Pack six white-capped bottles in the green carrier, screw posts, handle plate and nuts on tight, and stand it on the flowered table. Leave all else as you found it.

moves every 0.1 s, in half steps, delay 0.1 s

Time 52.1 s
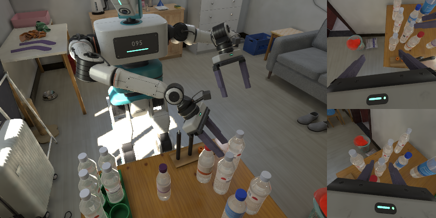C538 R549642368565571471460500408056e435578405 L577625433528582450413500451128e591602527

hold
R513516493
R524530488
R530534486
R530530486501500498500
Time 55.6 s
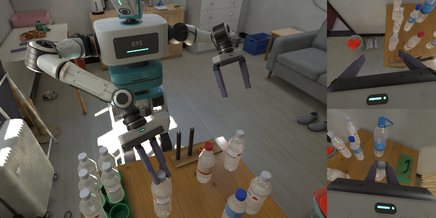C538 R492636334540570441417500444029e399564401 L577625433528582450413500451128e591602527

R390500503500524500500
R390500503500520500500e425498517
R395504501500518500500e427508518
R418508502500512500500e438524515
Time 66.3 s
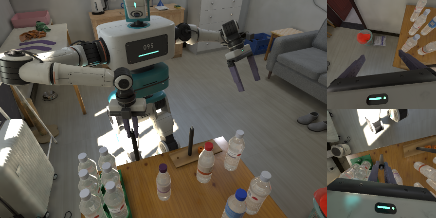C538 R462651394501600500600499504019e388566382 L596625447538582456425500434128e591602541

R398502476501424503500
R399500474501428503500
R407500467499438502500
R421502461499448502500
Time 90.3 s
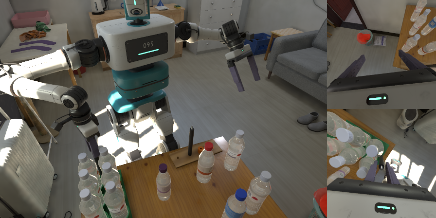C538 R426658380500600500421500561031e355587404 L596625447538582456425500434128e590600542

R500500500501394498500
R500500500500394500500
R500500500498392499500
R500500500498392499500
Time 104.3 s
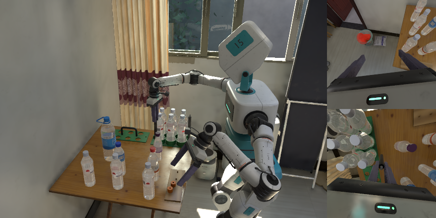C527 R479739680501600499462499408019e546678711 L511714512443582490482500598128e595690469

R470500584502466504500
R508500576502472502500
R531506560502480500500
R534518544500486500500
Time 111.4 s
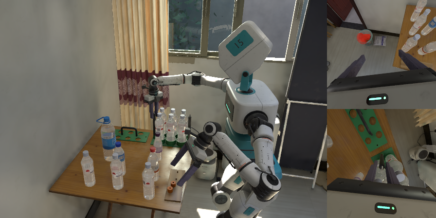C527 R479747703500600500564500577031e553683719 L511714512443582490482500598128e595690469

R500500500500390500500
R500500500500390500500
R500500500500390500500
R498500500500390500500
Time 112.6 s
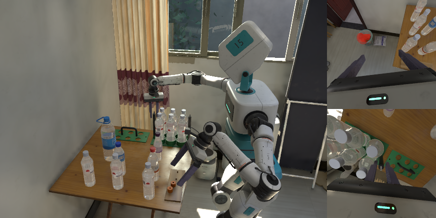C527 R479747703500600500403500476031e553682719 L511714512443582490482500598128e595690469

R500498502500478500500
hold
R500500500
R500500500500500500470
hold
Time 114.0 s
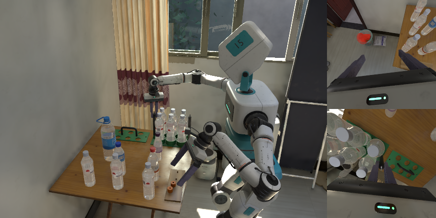C527 R479747703500600500400500492019e553680719 L511714512443582490482500598128e595690469

R500500500500610500500
R500500498500610500500
R500500498500610500500
R500500500500610500500
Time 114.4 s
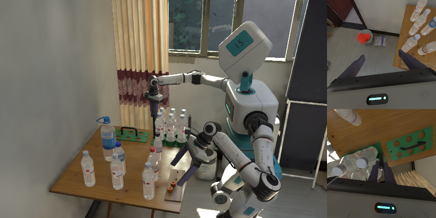C527 R479747703500600500427500568019e553681719 L511714512443582490482500598128e595690469

R500500500500610500500
R500500500500610500500
R500500498500610500500
R500500498500610500500
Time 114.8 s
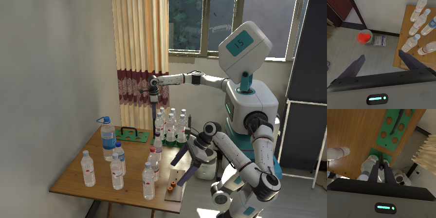C527 R479747703500600500512500599019e553682719 L511714512443582490482500598128e595690469

R500500498500610500500
R500500498500610500500
R500500498500610500500
R500500498500610500500
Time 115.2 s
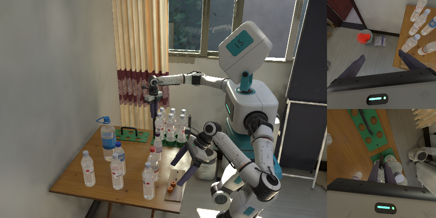C527 R479747703500600500582500557019e553683719 L511714512443582490482500598128e595690469

R500500498500610500500
R500500498500610500500
R500500498500610500500
R500500498500610500500
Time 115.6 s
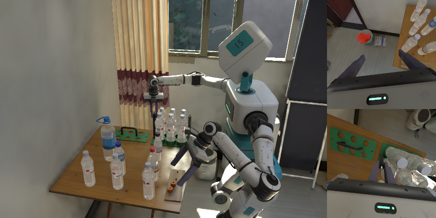C527 R479747703500600500599500488019e553684719 L511714512443582490482500598128e595690469

R498500498500610500500e502498500
R498498498500604500500
R498498498500564500500
R498498498500522500500
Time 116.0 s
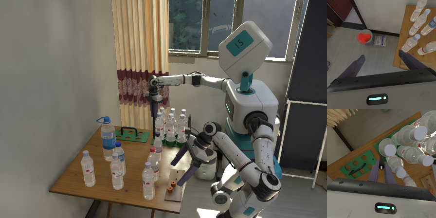C527 R479747703500600500554500416019e553684719 L511714512443582490482500598128e595690469

hold
hold
R498498498500500500512
hold
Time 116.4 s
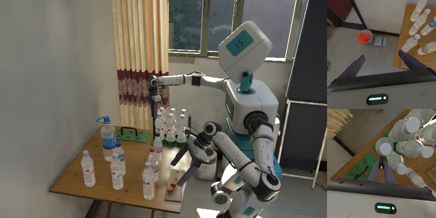C527 R479747703500600500550500414019e553684719 L511714512443582490482500598128e595690469

hold
R500500502
R502502502500490500500
R502500502500452500500
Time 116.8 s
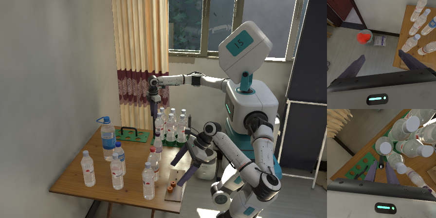C527 R479747703500600500553500415031e553684719 L511714512443582490482500598128e595690469

R500500500500412500500
R500500500500394500500
R500500500500390500500
R500500500500390500500
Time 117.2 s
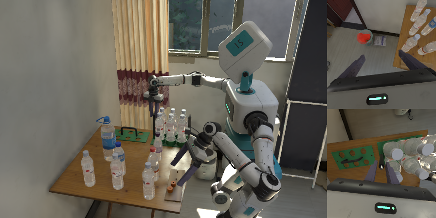C527 R479747703500600500593500463031e553684719 L511714512443582490482500598128e595690469

R500500500500390500500
R500500500500390500500
R500500500500390502500
R500500500500390502500
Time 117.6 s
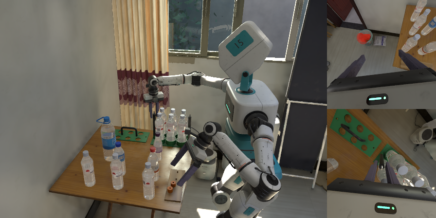C527 R479747703500600500585500553031e553683719 L511714512443582490482500598128e595690469

R500500500500390500500
R500500500500390500500
R500500500500390500500
R500500502500390500500
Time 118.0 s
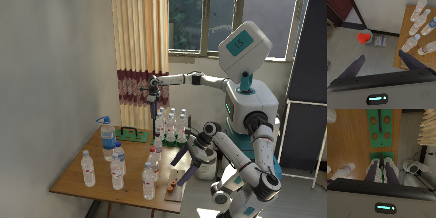C527 R479747703500600500517500599031e553683719 L511714512443582490482500598128e595690469

R498500500500390500500
R498500500500390500500
R500500500500390500500
R500500500500390500500
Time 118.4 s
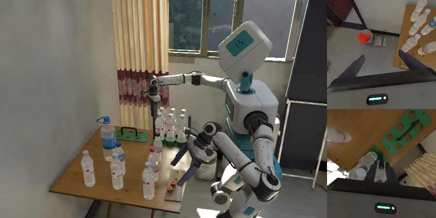C527 R479747703500600500447500585031e553682719 L511714512443582490482500598128e595690469

R500500500500390500500e502490502
R500500500500390500500
R500500500500390500500
R500500500500390500500
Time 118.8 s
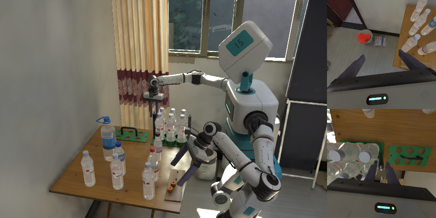C527 R479747703500600500400500507031e553681719 L511714512443582490482500598128e595690469

R500500500500396500500
R502500500500436500500
R502500500500478500500
R500500500
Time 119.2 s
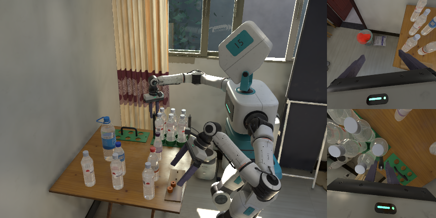C527 R479747703500600500409500459031e553681719 L511714512443582490482500598128e595690469

hold
R500500500500500500469
hold
hold
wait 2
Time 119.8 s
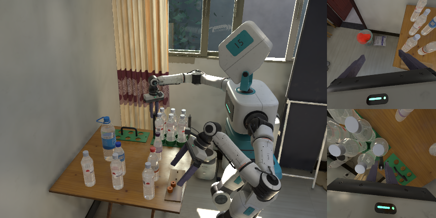C527 R479747703500600500409500458019e553681719 L511714512443582490482500598128e595690469

hold
R498500500500508500500
R498500500500548500500
R498500500500588500500
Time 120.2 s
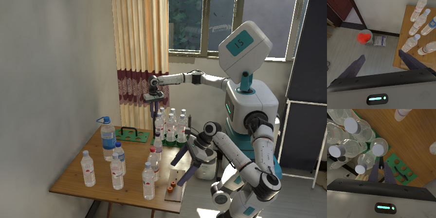C527 R479747703500600500406500465019e553681719 L511714512443582490482500598128e595690469

R500500500500606500500
R500500500500610500500
R500500500500610500500
R500500500500610500500
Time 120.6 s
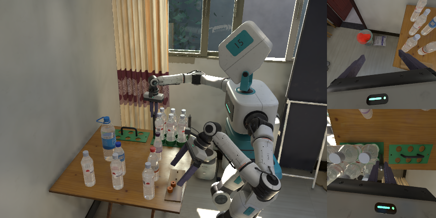C527 R479747703500600500409500542019e553681719 L511714512443582490482500598128e595690469

R500500500500610500500
R500500500500610500500
R500500500500610500500
R500500500500610500500
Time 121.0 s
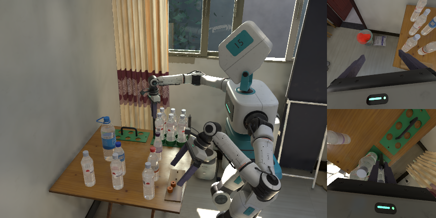C527 R479747703500600500481500598019e553682719 L511714512443582490482500598128e595690469

R500500500500610500500
R500500498500612500500e500496500
R500500498500612500500
R500500498500610500500
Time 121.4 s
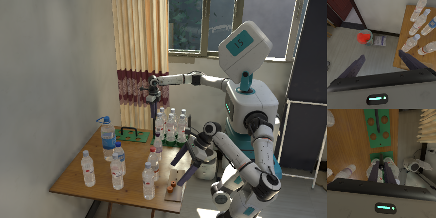C527 R479747703500600500552500585019e553682719 L511714512443582490482500598128e595690469

R500498498500610500500
R500498498500610502500
R500498498500610502500
R500498498500610500500
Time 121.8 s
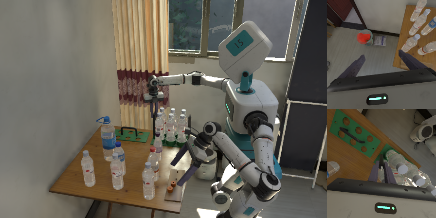C527 R479747703500600500598500519019e553683719 L511714512443582490482500598128e595690469

R500498498500610500500
R500498498500610502500
R498498498500610500500
R498498498500602500500
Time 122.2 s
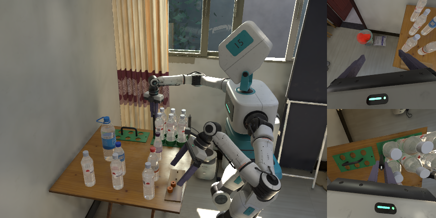C527 R480747703500600500580500440019e553684719 L511714512443582490482500598128e595690469

R498498498500564502500
hold
hold
R498498498500500500500
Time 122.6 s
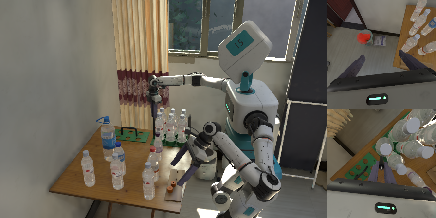C527 R480747703500600500551500414019e553684719 L511714512443582490482500598128e595690469

hold
hold
R498498498500498500512
hold
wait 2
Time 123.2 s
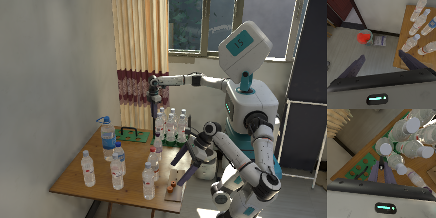C527 R480747703500600500550500414019e553684719 L511714512443582490482500598128e595690469

hold
hold
R500500502500492500500
R500500500500456500500
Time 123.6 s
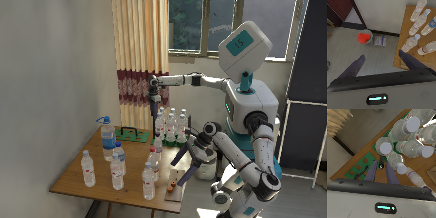C527 R479747703500600500552500414031e553684718 L511714512443582490482500598128e595690469

R500500500500416500500
R500500500500398500500
R500500500500396500500
R500500502500396500500
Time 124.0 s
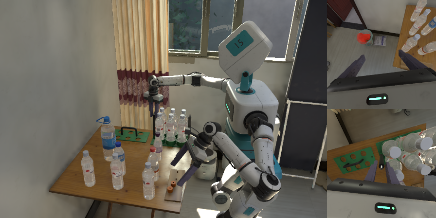C527 R479747703500600500587500451031e552684718 L511714512443582490482500598128e595690469

R500500502500396502500
R500500500500394502500
R502500500500394500500
R500500500500396500500e500490502
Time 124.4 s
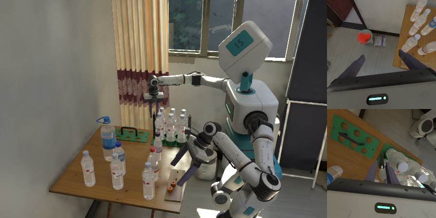C527 R479747703499600500592501538031e553683719 L511714512443582490482500598128e595690469

R500500500500396500500
R500500500500394500500
R500500500500394500500
R500500500500396500500
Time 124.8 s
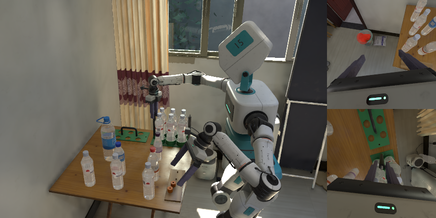C527 R479747703500600500537500593031e553682719 L511714512443582490482500598128e595690469

R500500500500396500500
R500500500500394500500
R500500500500394500500
R500500500500394500500
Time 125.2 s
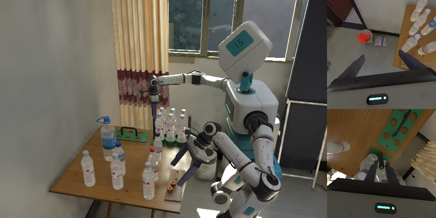C527 R479747703500600500469500595031e553682719 L511714512443582490482500598128e595690469

R500500500500396500500
R500500500500396500500
R500500500500394500500
R500500500500394500500
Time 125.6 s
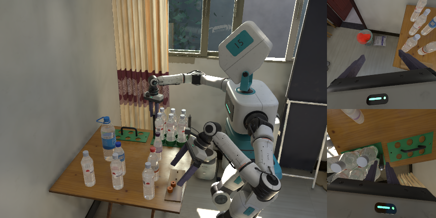C527 R479747703500600500410500544031e553681719 L511714512443582490482500598128e595690469

R500500500500396500500
R500500500500396500500
R500500500500394500500
R500500500500394500500
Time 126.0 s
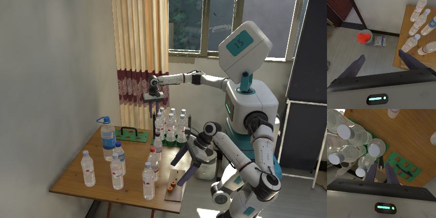C527 R479747703500600500410500457031e553681719 L511714512443582490482500598128e595690469

R500500500500396500500
R500500500500396500500
R500500500500402500500
R500500500500438500500
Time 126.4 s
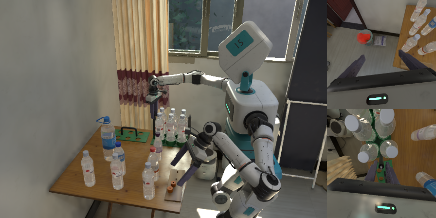C527 R479747703500600500467500406031e553681719 L511714512443582490482500598128e595690469

hold
hold
hold
R500500500502500500470
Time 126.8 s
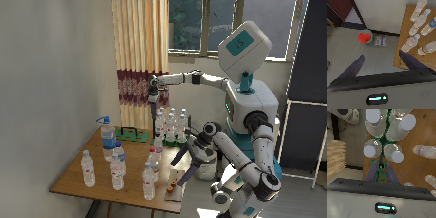C527 R479747703500600500485500401031e553681719 L511714512443582490482500598128e595690469

hold
R500500500500500500500
hold
hold
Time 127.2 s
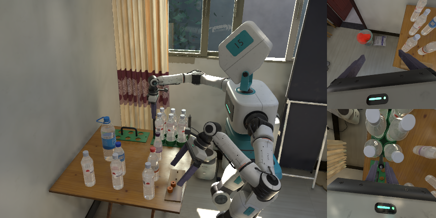C527 R479747703500600500485500401020e553681719 L511714512443582490482500598128e595690469

hold
R500500498500524500500
R500500500500566500500e500496500
R500500500500594500500
